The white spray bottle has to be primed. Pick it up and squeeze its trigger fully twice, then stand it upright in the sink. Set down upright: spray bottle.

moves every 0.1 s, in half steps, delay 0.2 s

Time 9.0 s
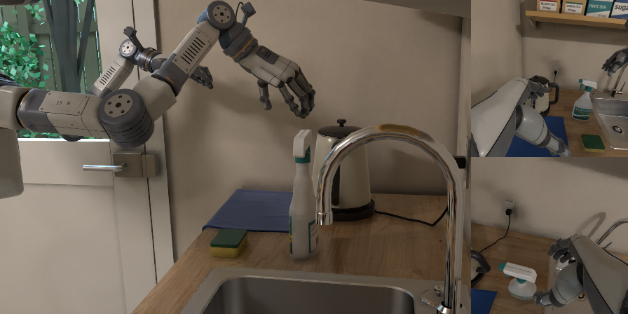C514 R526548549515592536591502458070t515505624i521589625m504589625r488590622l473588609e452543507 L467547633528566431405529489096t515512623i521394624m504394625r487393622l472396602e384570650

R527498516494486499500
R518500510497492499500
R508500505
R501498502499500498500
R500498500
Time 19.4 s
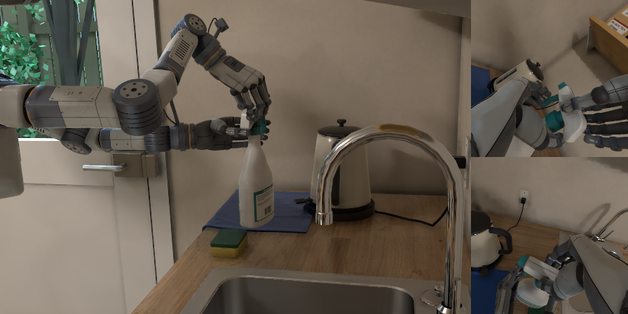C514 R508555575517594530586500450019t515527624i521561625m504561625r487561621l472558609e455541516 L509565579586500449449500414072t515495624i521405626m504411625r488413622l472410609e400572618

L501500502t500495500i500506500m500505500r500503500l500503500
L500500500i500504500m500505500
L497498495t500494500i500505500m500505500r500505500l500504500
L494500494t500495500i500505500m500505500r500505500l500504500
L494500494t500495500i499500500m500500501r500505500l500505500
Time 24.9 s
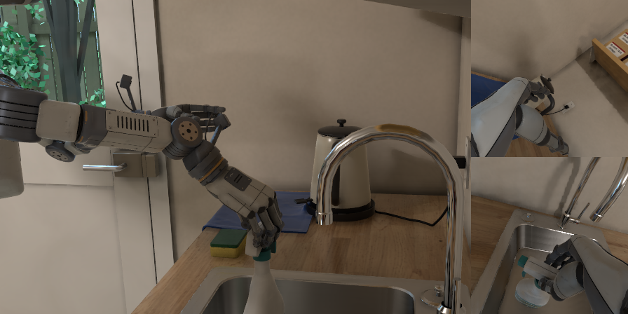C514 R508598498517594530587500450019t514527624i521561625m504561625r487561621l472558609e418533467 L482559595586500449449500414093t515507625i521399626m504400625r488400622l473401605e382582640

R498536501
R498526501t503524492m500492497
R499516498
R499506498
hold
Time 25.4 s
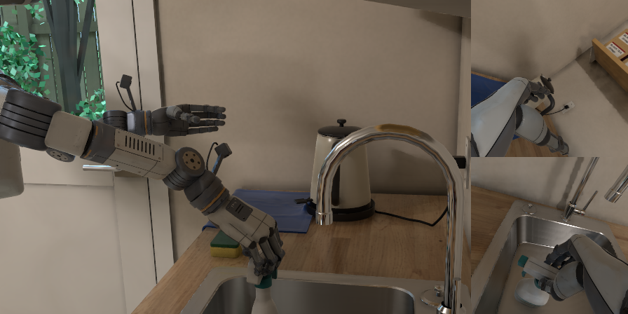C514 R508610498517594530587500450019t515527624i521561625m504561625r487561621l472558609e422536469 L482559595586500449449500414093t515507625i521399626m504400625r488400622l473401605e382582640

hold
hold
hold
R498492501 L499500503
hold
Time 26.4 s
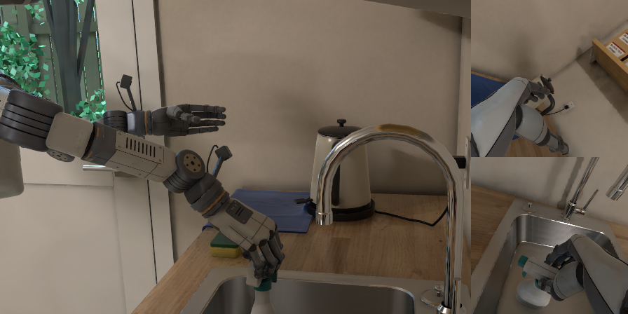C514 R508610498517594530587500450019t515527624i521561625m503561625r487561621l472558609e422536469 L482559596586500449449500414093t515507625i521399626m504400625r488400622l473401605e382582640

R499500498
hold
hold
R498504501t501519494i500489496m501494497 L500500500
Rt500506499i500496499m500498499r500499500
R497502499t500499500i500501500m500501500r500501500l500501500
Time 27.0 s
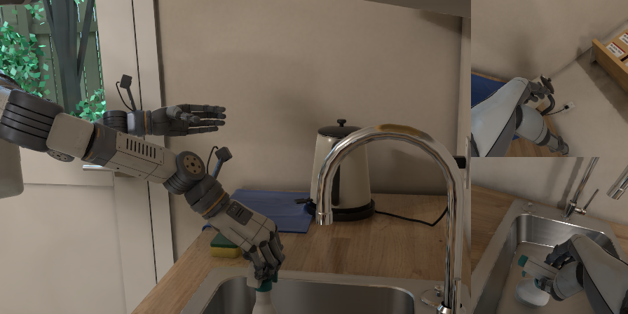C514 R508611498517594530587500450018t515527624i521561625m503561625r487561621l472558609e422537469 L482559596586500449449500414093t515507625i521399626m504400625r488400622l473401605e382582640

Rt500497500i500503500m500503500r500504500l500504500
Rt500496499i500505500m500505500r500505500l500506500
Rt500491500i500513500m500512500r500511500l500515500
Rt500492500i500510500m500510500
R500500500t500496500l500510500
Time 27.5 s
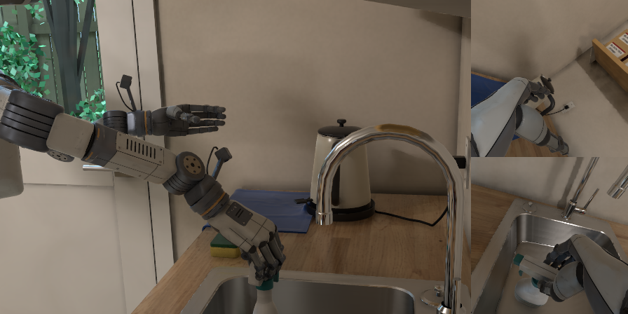C514 R508611498517594530587500450028t515522624i521565625m504565625r487565621l472563609e422537469 L482559596586500449449500414093t515507625i521399626m504400625r488400622l473401605e382582640

Rt500502500i500501500
Rr500501501
R500498500t500496500i500506500m500506500r500507501l500507500
R497484495t500483500i500518500m500518500r500519500l500518499
R493468490t500475501i500528500m500526501r501524501l499526494
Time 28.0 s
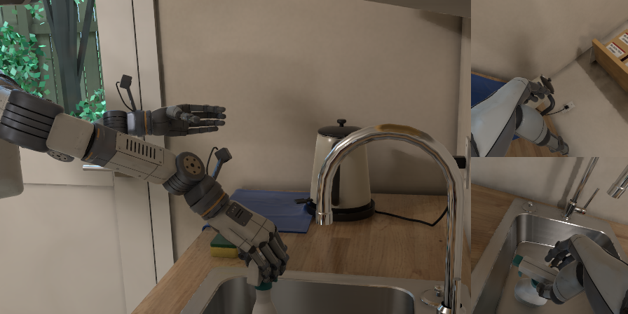C514 R508611498517594530587500450042t515518624i521575626m504575625r487575622l472577609e422537469 L482559596586500449449500414093t515507625i521399626m504400625r488400622l473401605e382582640

R491450487t500478499i500523499m500524500r500524500l500521493
R490438485t500485498m500516500r500515499l501510495
R490432485t500493498i500504498r500508499l501504497
R490430485
R492436488e475490490
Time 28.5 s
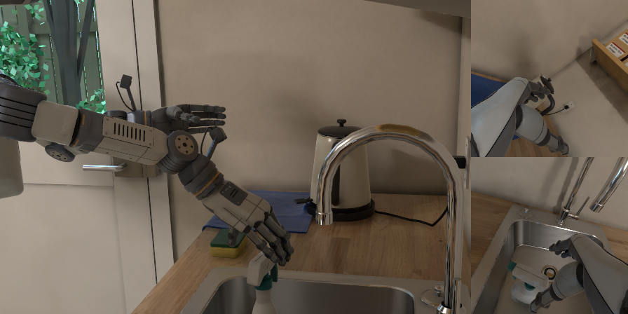C514 R506597494517594530586500450096t515489623i521601626m504606626r487605622l472603603e416531466 L482559596586500449449500414093t515507625i521399626m504400625r488400622l473401605e382582640

R495442492l500499501e481494493
R496454493e488494496
R498462494e491498497
R498478497l500501499
hold
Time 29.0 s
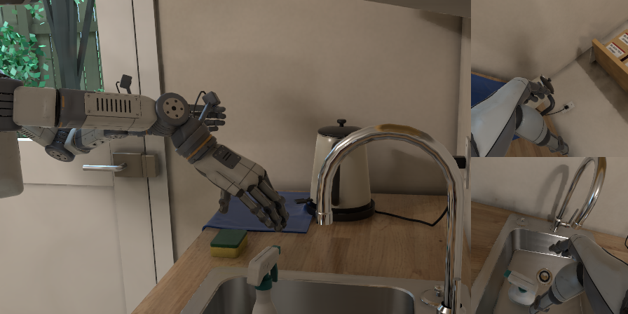C514 R504584492517594529587500450096t515488623i521601626m504606626r488607622l472603603e411529465 L482559596586500449449500414093t515507625i521399626m504400625r488400622l473401605e382582640

hold
Rl500499501
hold
Rl500499501
R502502499l500501499
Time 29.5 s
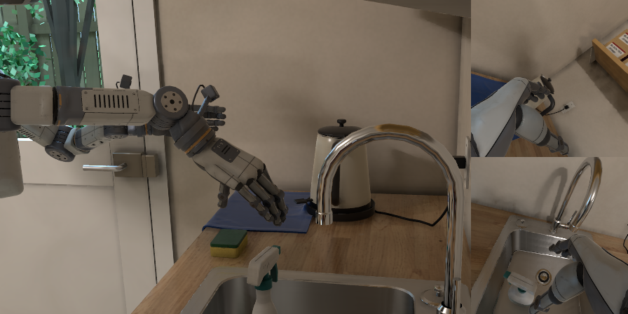C514 R504582492517594530587500450096t515488623i521601626m504606626r488607622l472604603e411529464 L482559596586500449449500414093t515507625i521399626m504400625r488400622l473401605e382582640

R502504499
hold
hold
hold
hold
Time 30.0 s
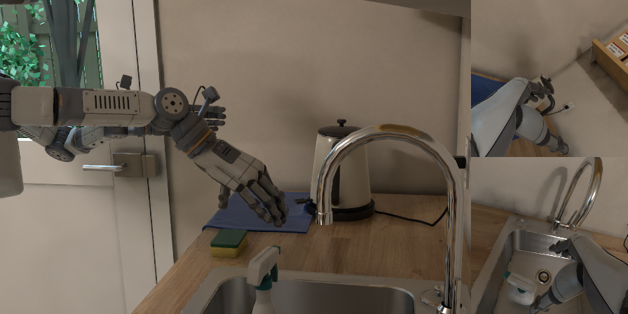C514 R504582491517594530587500450096t515488623i521601626m504606626r488607622l473601604e411529465 L482559596586500449449500414093t515507625i521399626m504400625r488400622l473401605e382582640

hold
hold
hold
hold
hold
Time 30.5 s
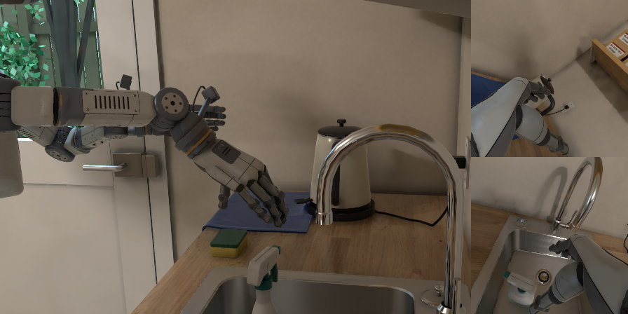C514 R504582491517594530587500450096t515488623i521601626m504606626r488607622l473601604e411529465 L482559596586500449449500414093t515507625i521399626m504400625r488400622l473401605e382582640

hold
hold
hold
hold
hold
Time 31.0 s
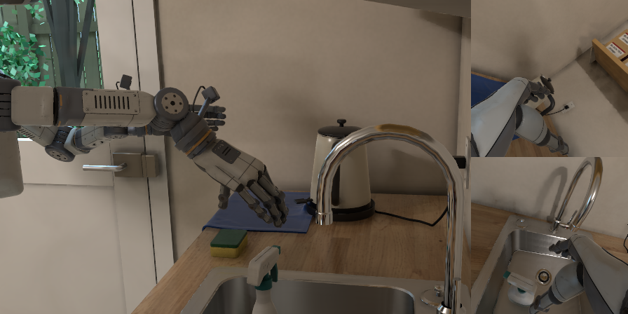C514 R504582491517594530587500450096t515488623i521601626m504606626r488607622l473601604e411529465 L482559596586500449449500414093t515507625i521399626m504400625r488400622l473401605e382582640

done
